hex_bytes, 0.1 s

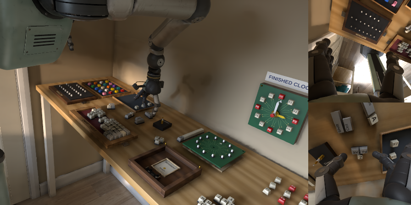R 31 451 992, -1 100 3, -54 -3 84, 60, tips 0 -40 145, 23 102 130, 0 38 147, -23 100 131. L -435 235 1157, 0 100 0, 87 0 -49, 126, tips 0 76 145, 23 -74 147, 0 -74 147, -23 -74 147. Base. Camera 1317, 5 39 92, 99 -12 0

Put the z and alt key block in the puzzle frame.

7FF7FD81F80080080087A8008168068008008008007E4800800800800800800800800800800000800800800800800800800800800800800800800800800
